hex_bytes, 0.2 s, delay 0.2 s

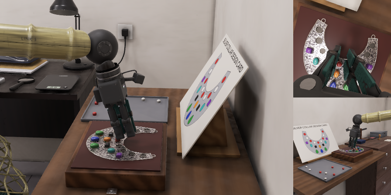R -55 449 960, 25 97 -2, -6 0 -100, 19. Base. Camera 1380, 0 35 94, 100 -1 0

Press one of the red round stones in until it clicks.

8038057FD800800800FFF800800800
